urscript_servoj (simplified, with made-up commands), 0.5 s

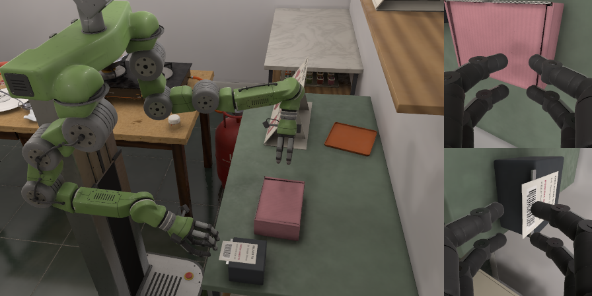R joints -7 -60 26 120 4 -35 16, 375 -175 90, 82 5 -57, 57 4 82, 26, tips 18 -21 147, 18 21 147, -18 21 147, -18 -21 147. L joints 14 5 78 15 76 -131 -51, 558 202 172, 0 -47 -88, 0 88 -47, 20, tips 18 18 147, 18 -18 146, -18 -17 146, -18 18 146. Torso joints 771. Base. Camera 637 -948 1098, -21 77 -61, 97 23 -4
right: servoj([-0.1166, -1.0519, 0.4464, 2.0959, 0.0648, -0.6190, 0.2706])
right: rq_move(202)
right: set_thumb([0.018, -0.021, 0.147])
right: set_index([0.018, 0.021, 0.147])
right: set_middle([-0.018, 0.021, 0.147])
right: set_ring([-0.018, -0.021, 0.147])
left: servoj([0.2512, 0.0869, 1.3640, 0.2652, 1.3242, -2.2872, -0.8887])
left: rq_move(215)
left: set_thumb([0.018, 0.018, 0.147])
left: set_index([0.018, -0.018, 0.146])
left: set_middle([-0.018, -0.017, 0.146])
left: set_ring([-0.018, 0.018, 0.146])
set_torso([0.771])
set_base([0.000, 0.000, 0.0000])

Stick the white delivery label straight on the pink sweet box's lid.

right: servoj([-0.0945, -0.9470, 0.4696, 2.0023, 0.1254, -0.6583, 0.2203])
right: rq_move(201)
left: servoj([0.2516, 0.0849, 1.3661, 0.2657, 1.3250, -2.2879, -0.8884])
left: rq_move(214)
left: set_index([0.018, -0.018, 0.147])
left: set_middle([-0.018, -0.018, 0.147])
set_base([0.000, 0.000, -0.0003])
